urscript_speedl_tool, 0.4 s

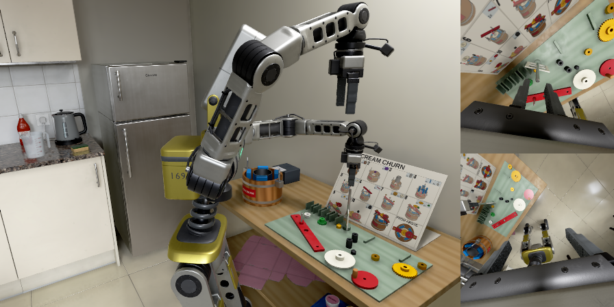R 291 137 825, 0 100 0, -13 0 -99, 110. L 462 492 1167, 0 100 0, -32 0 -95, 30. Base. Camera 712, -1 30 95, 100 2 0

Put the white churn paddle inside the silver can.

speedl(in_tool([0.000, 0.000, 0.000, 0.00, 0.00, 0.00]), a=5) # right
rq_move(0) # right
speedl(in_tool([0.000, 0.000, 0.013, 0.00, 0.00, 0.00]), a=5) # left
rq_move(185) # left
set_base([0.000, 0.000, 0.000])
